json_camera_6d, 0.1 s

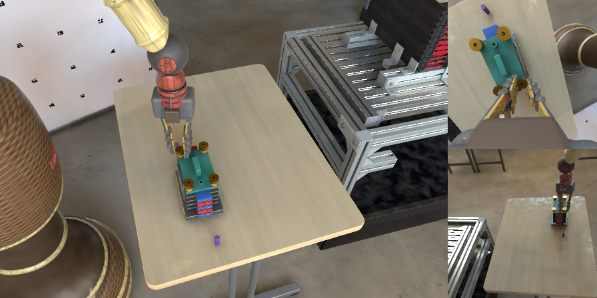R -113 -6 948, 0 67 74, -100 -2 1, 23. Camera 1538, 1 -67 -74
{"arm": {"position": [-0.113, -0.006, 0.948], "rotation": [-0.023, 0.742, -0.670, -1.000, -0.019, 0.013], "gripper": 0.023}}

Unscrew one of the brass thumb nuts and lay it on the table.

{"arm": {"position": [-0.113, -0.006, 0.946], "rotation": [0.437, 0.665, -0.605, -0.899, 0.320, -0.298], "gripper": 0.017}}
